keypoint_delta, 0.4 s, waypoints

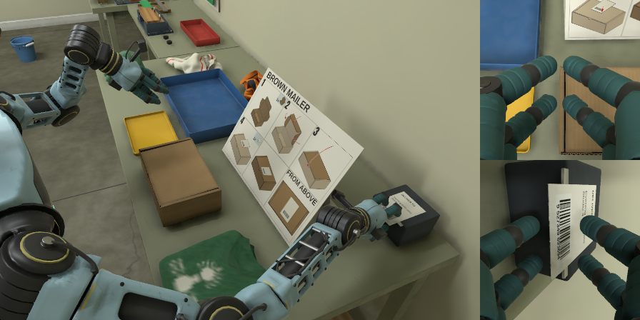R 363 648 576, 71 46 53, 43 -88 19, 30, tips 18 -23 131, 19 23 131, -19 23 131, -19 -23 131. L -206 486 854, 64 71 29, 41 0 -91, 4, tips 19 10 131, 19 -10 131, -19 -10 131, -19 10 131. Base. Camera 1579, 2 64 77, 100 -2 0

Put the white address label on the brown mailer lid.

R500500500506489502495511497t500508500i500493500m500493500r500507500 L499500499503499497500499505t500500500i500500500m500500500r500500499 B500500500
